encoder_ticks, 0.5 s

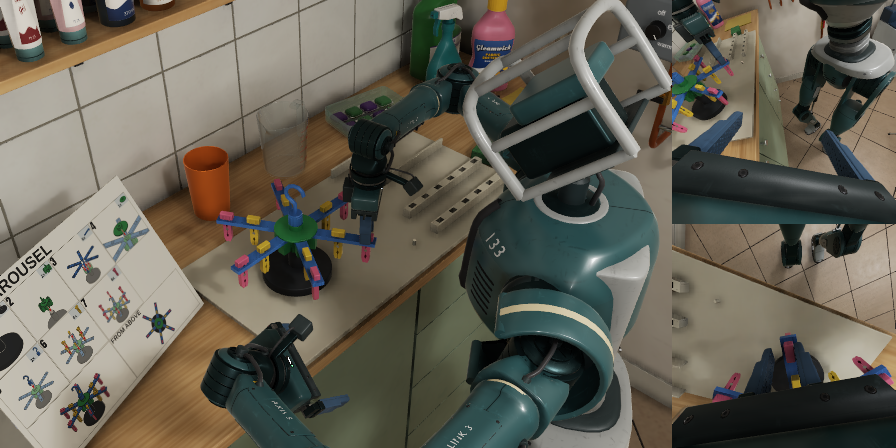R joints 84 57 -79 127 -90 97 -114, 356 -206 135, 1 -1 -100, -7 100 -1, 29. L joints 105 66 -111 109 -32 73 -117, 348 173 185, -37 -71 -59, -65 66 -38, 110. Torso joints 449. Base. Camera 138 927 1091, 19 -75 -63, -97 -24 0
3001,2695,1151,3498,1025,3154,752,29,3241,2798,785,3289,1681,2882,718,110,449,0,0,2048

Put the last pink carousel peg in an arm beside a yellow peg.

3111,2710,1223,3500,1177,3246,765,29,3243,2799,785,3290,1681,2882,719,110,448,0,0,2048
